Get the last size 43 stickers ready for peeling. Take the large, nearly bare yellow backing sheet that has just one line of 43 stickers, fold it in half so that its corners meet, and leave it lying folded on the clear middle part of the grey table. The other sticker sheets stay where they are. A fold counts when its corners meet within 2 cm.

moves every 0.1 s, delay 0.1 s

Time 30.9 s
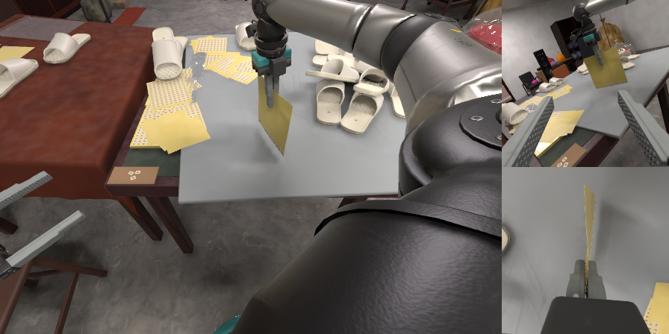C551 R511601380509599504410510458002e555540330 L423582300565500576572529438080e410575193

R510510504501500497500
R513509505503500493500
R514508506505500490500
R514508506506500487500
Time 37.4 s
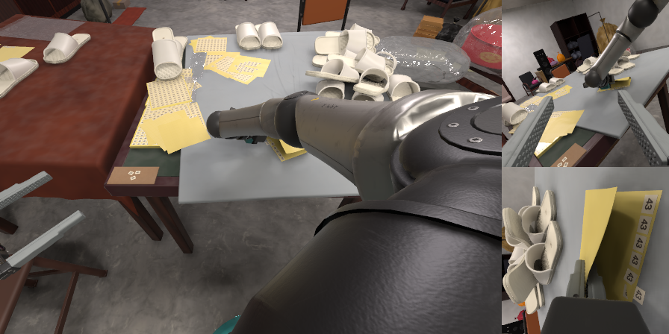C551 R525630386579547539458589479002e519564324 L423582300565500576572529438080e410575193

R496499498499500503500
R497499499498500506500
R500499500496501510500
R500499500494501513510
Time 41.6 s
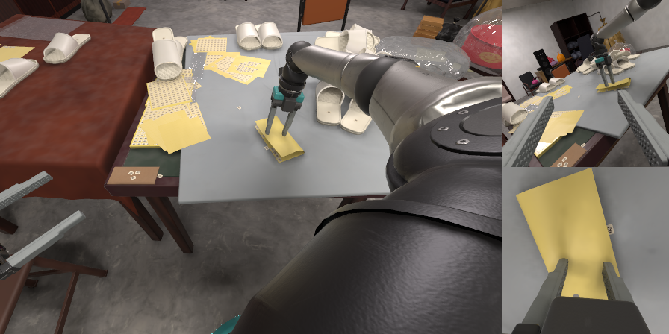C551 R516631385483598492402483497043e548552329 L423582300565500576572529438080e410575193

R502499502497518498500
R503500502497518498500
R504500502498517497504
R504499502498517496500
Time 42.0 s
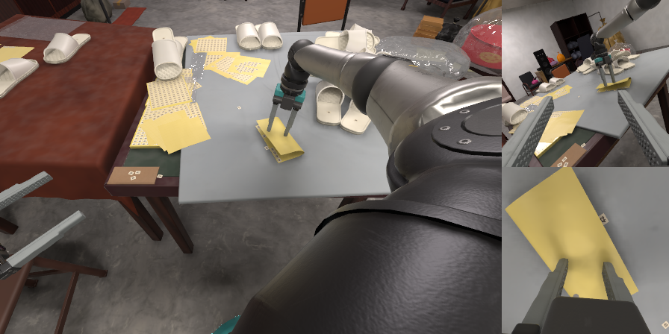C551 R517631386483598492404486525043e547552329 L423582300565500576572529438080e410575193

R505498501499518495510
R505498501499518495500e505495501
R506498501499518496508
R506497502500518496500
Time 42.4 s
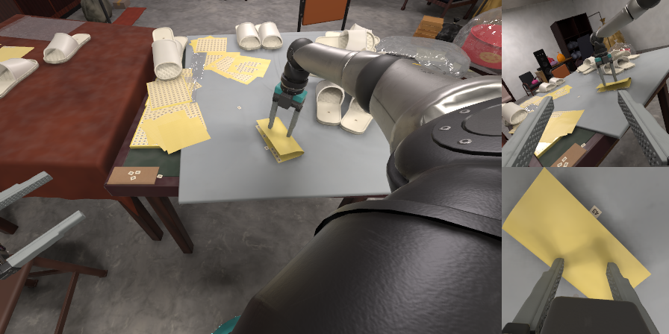C551 R519630386488599494414493550053e549551329 L423582300565500576572529438080e410575193

R507497501500517495508
R507498501500517495500
R508498502501518495506
R509498502501517496500
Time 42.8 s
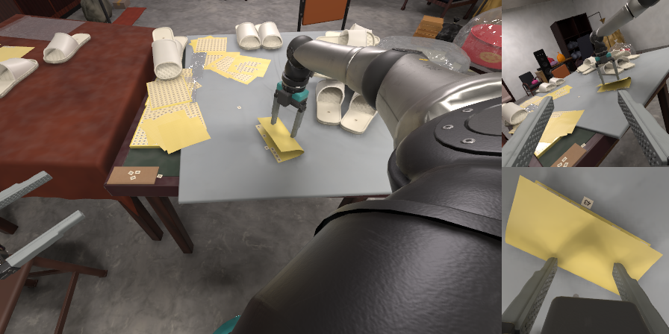C551 R522629387493600497430498572069e551550329 L423582300565500576572529438080e410575193

R509498502501516496503
R508498501501515496500
R507499500501513497500
hold
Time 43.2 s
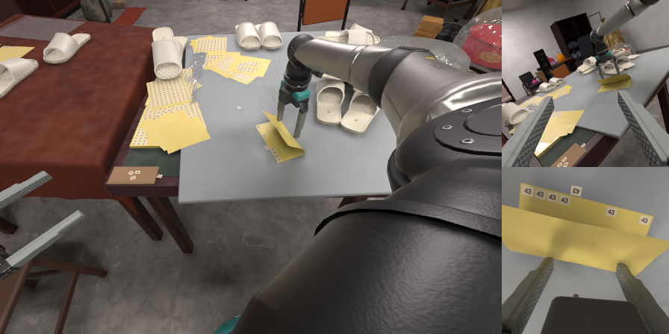C552 R526628388499600499450500587078e553549329 L423582300565500576572529438080e410575192

R501500500500502500500
hold
hold
hold
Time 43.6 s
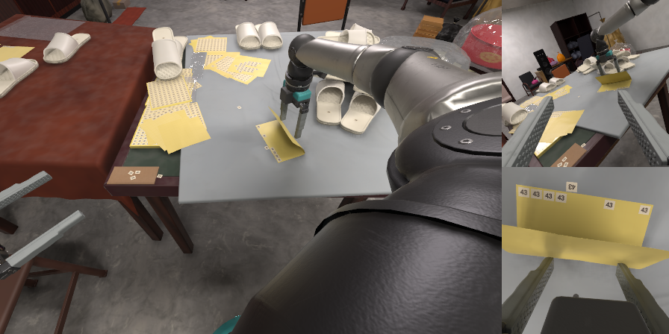C551 R527628388500600500456500590078e554549328 L423582300565500576572529438080e410575192

hold
hold
hold
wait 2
R499500499500502500500
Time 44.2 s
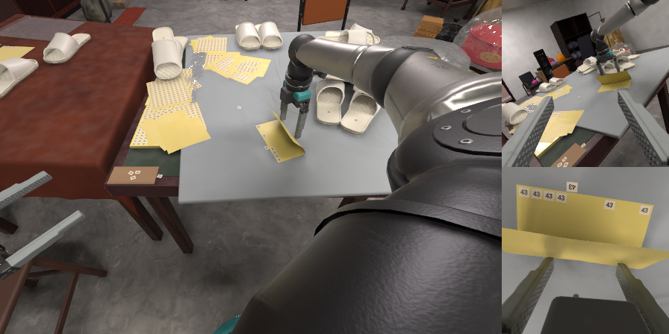C551 R527628388500600500456500590078e554549328 L423582300565500576572529438080e410575192

R498501498500503500500
R498502497500503500500
R499503497500503500500
R500503498
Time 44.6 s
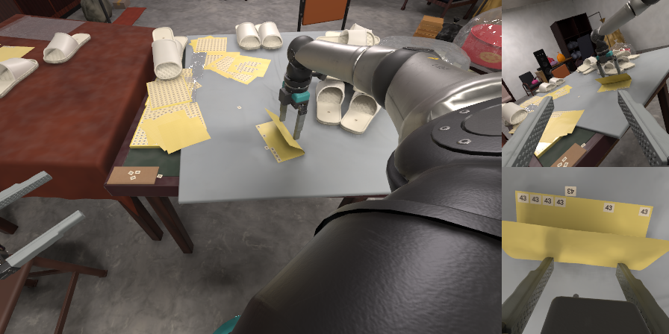C551 R526628387500600500460500591078e554549328 L423582300565500576572529438080e410575192

R500504499
R501504500
R501505501
R501505501
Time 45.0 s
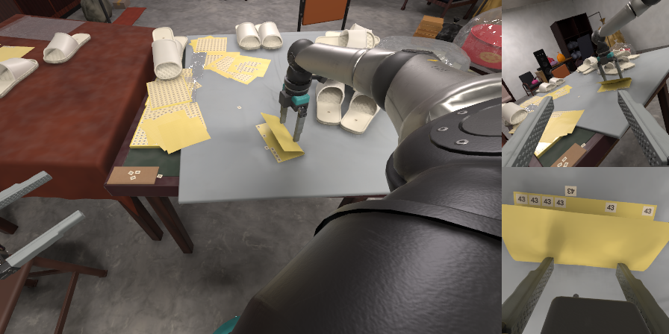C551 R527630387500600500460500592078e554550328 L423582300565500576572529438080e410575192

R501505500
hold
hold
hold
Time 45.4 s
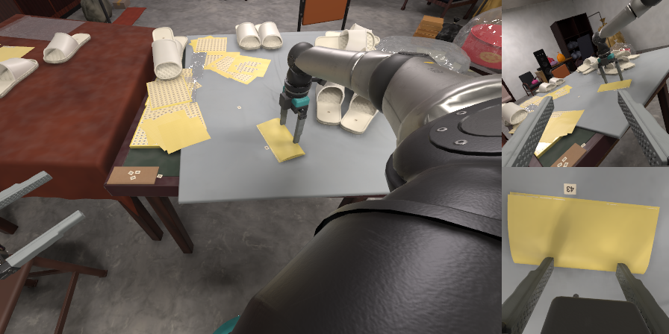C551 R527632387500600500460500592078e553551328 L423582300565500576572529438080e410575192

hold
R500501500
R500503501
R500504501
R500503500
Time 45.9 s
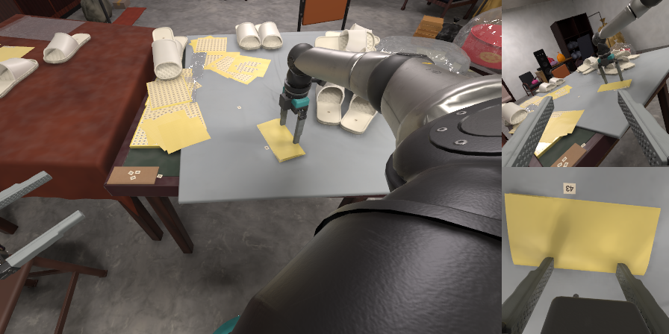C551 R527632387500600500460500592078e553551328 L423582300565500576572529438080e410575192

R500503500
R500503500
R500503500
hold
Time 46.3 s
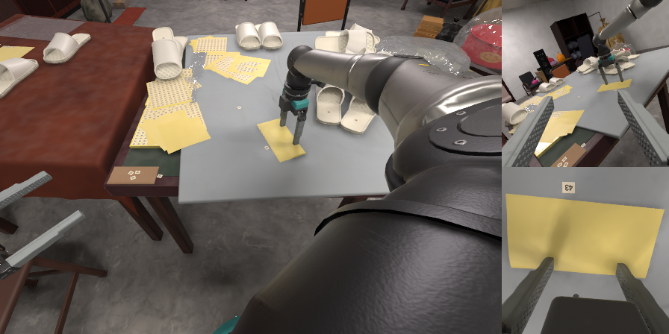C551 R527634387500600500460500592078e552551328 L423582300565500576572529438080e410575192

R500503500
R500504500500500499500
R500500500500500500500
hold
hold
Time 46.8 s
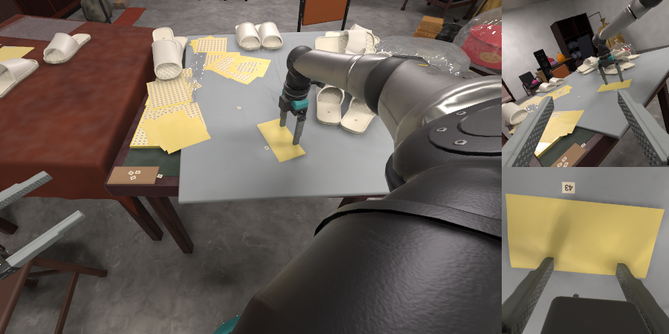C551 R527633387500600500460500592078e552552328 L423582300565500576572529438080e410575193

hold
hold
hold
R500495500500500499500
R501490500
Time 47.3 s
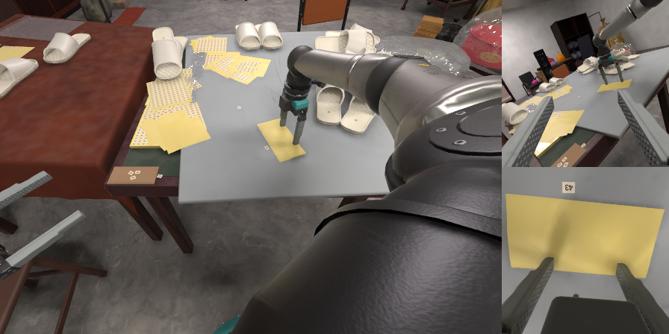C551 R527633387500600500460500592078e552552328 L423582300565500576572529438080e410575193

R501486500
R500484500
R500489500
hold
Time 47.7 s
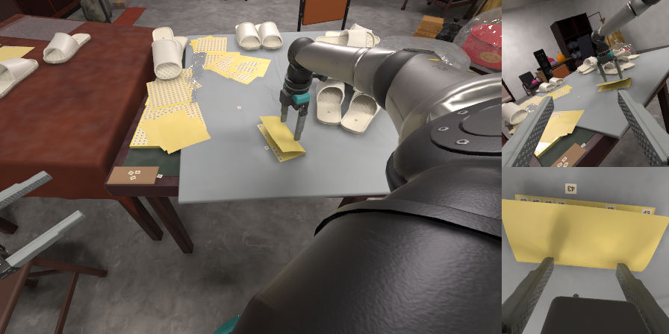C551 R527628387501600500460500592078e555549328 L423582300565500576572529438080e410575192

hold
hold
hold
hold
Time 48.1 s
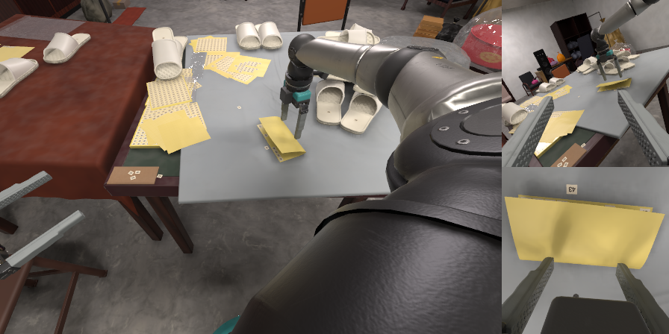C551 R527627387501600500460500592078e555549328 L423582300565500576572529438080e410575193

hold
hold
hold
hold
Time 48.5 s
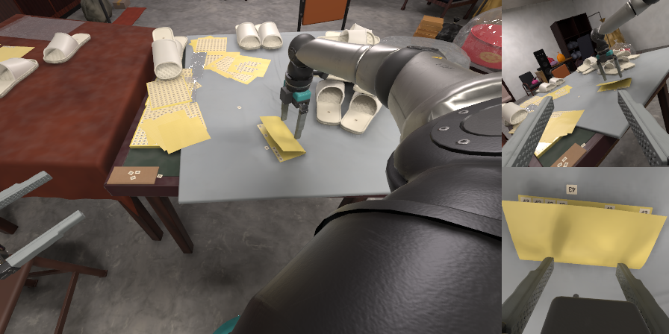C551 R527627387501600500460500592078e555549328 L423582300565500576572529438080e410575192

hold
R503502496500501501500
R506503491
R508504487
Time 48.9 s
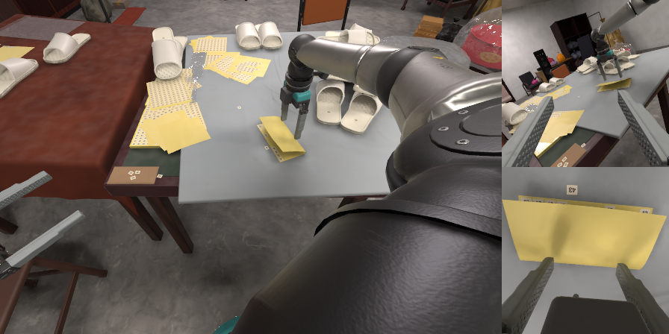C552 R528627386500600500461500592078e556549327 L423582300565500576572529438080e410575192

R507505485
R505508488
R503509493
R501509497
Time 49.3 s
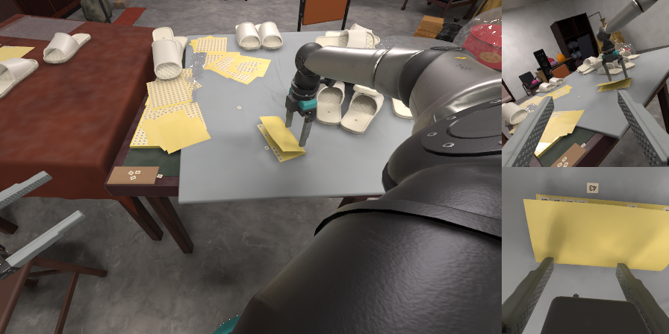C551 R531630381500600500461500592078e563547325 L423582300565500576572529438080e410575193

R499508498
R499507499
R499505500
R500503500
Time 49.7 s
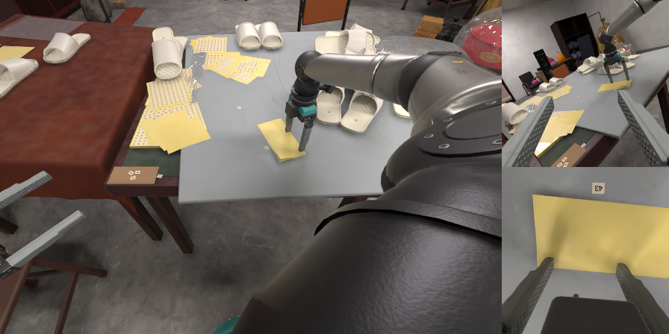C551 R531633379499600500461500592078e562549325 L423582300565500576572529438080e410575193

hold
R500497500
R500492501
R498488506
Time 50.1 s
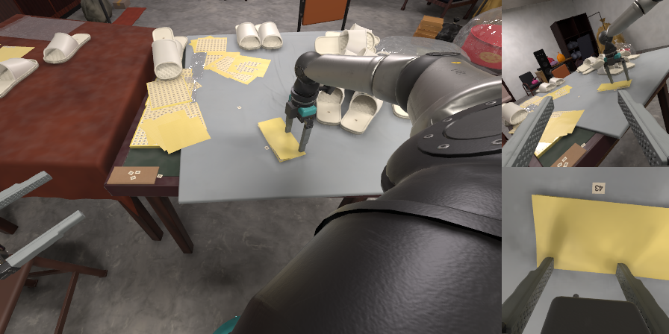C551 R531633379500600500461500592078e562549325 L423582300565500576572529438080e410575192

R496487511
R494492519
R492498524
R491502522
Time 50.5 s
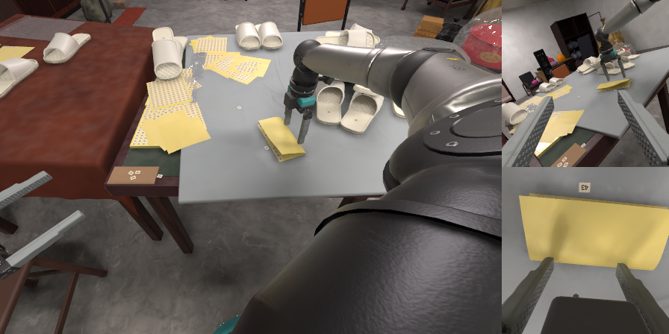C551 R529629385500600500461500592078e558549327 L423582300565500576572529438080e410575193

R492504517
R495507511
R497509506
R499508502
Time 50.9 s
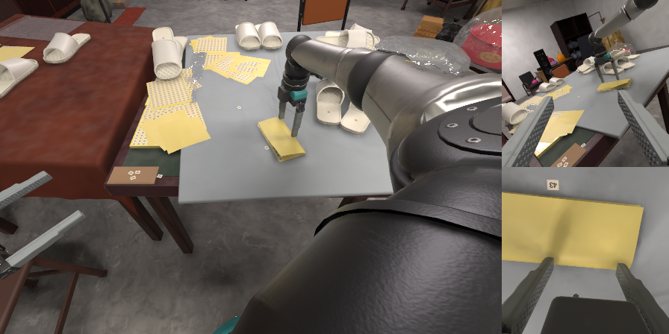C551 R526630392500600500461500592078e545551330 L423582300565500576573529438080e410575192

R499507500
R499507500
R499506500
hold
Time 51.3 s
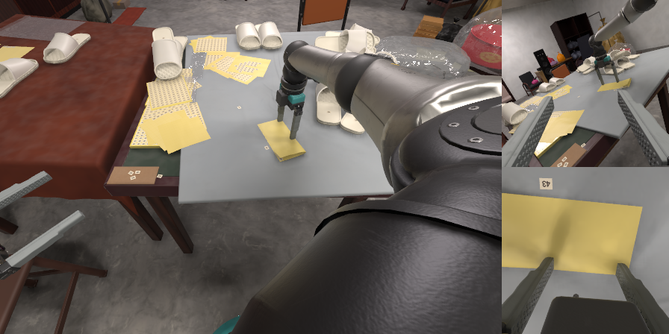C551 R525633393500600500461500592078e541553330 L423582300565500576572529438080e410575192

R500502500
R500498500
R500492500
R501485498
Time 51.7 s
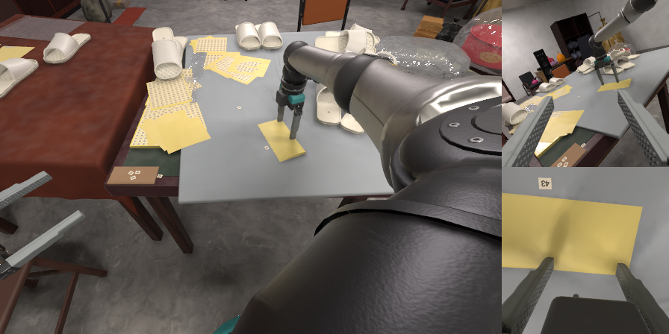C551 R525633393500600500461500592078e541552330 L423582300565500576572529438080e410575192

R502482497
R502489497
hold
hold
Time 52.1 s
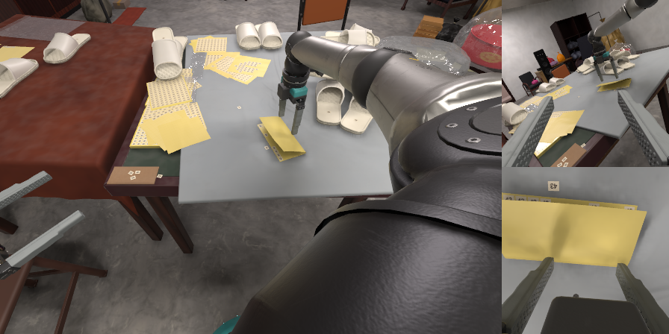C551 R526627392500600500461500592078e547550330 L423582300565500576572529438080e410575193

hold
hold
hold
hold
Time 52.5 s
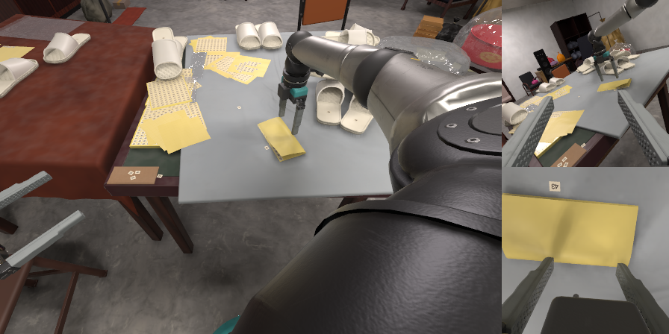C551 R526627392500600500461500592078e548550330 L423582300565500576572529438080e410575193

hold
hold
hold
hold
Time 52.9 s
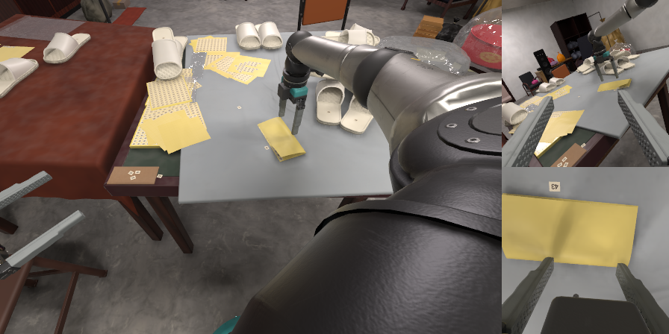C551 R526627392500600500461500592078e548550330 L423582300565500576572529438080e410575192

hold
hold
R504500492500500500487
R509501483500501500474
R513503478
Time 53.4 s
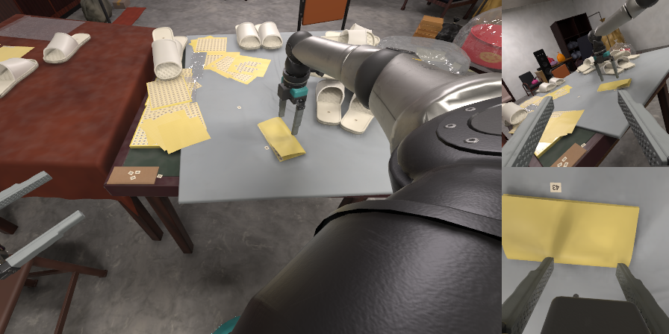C552 R526627390500600500461500592076e550550329 L423582300565500576573529438080e410575192

R511505477500500500475
R508507481
R505508487
R502509494
